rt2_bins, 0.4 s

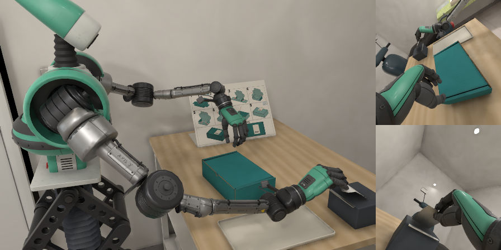R 732 -335 134, 93 -1 -38, 38 0 93, 0, tips 15 42 124, 22 53 125, 3 53 125, -12 47 121, -28 49 110. L 568 55 134, -2 -2 -100, -30 95 -1, 29, tips 15 -25 124, 21 -69 126, 4 -69 125, -12 -70 121, -28 -72 109. Base. Camera 117 -972 624, 24 91 -35, 96 -28 -5

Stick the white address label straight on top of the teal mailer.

0 109 145 144 128 122 130 254 128 128 128 128 128 128 128 128 128 128 128 128 128 128 128 128 128 128 128 128 128 175 128 128 128 128 128 128 128 128 128 128 128 128 128 128 128 128 128 128
